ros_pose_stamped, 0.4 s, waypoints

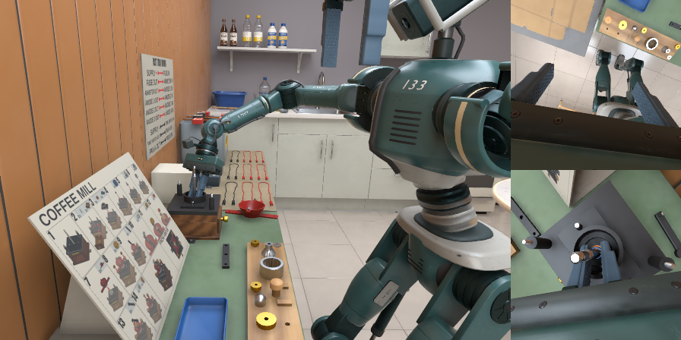R 541 -317 870, 27 42 -87, 84 -54 0, 15. L 349 261 1249, 0 0 -100, 0 -100 0, 110. Base. Camera 533 688 1224, -16 -95 -26, -99 16 3
right_pose: {position: {x: 0.5414, y: -0.3166, z: 0.8703}, orientation: {x: -0.847, y: -0.465, z: -0.225, w: 0.123}}
right_gripper: {position: 0.0149}
left_pose: {position: {x: 0.3494, y: 0.2614, z: 1.2486}, orientation: {x: 1.000, y: 0.000, z: 0.000, w: 0.000}}
left_gripper: {position: 0.1100}
base: {forward: 0.0000, left: 0.0000, turn_left: 0.000}

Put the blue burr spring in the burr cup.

right_pose: {position: {x: 0.5412, y: -0.3169, z: 0.8696}, orientation: {x: -0.848, y: -0.465, z: -0.223, w: 0.123}}
right_gripper: {position: 0.0299}
left_pose: {position: {x: 0.3499, y: 0.2609, z: 1.2483}, orientation: {x: 1.000, y: 0.000, z: 0.000, w: 0.000}}
base: {forward: -0.0003, left: -0.0002, turn_left: 0.000}
